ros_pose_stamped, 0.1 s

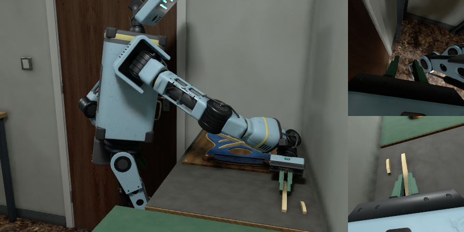R 415 -614 873, -46 -70 -54, -84 54 2, 12. L 73 281 628, 56 -32 -76, -50 -87 -1, 36. Base. Camera -171 -1460 1360, 23 94 -24, 97 -24 0
right_pose: {position: {x: 0.4153, y: -0.6143, z: 0.8728}, orientation: {x: 0.425, y: -0.769, z: 0.222, w: 0.422}}
right_gripper: {position: 0.0118}
left_pose: {position: {x: 0.0734, y: 0.2807, z: 0.6279}, orientation: {x: 0.907, y: -0.243, z: 0.334, w: 0.087}}
left_gripper: {position: 0.0361}
base: {forward: 0.0000, left: 0.0000, turn_left: 0.000}

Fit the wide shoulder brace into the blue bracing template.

right_pose: {position: {x: 0.4153, y: -0.6143, z: 0.8778}, orientation: {x: 0.425, y: -0.769, z: 0.223, w: 0.422}}
right_gripper: {position: 0.0000}
base: {forward: -0.0002, left: -0.0001, turn_left: 0.000}
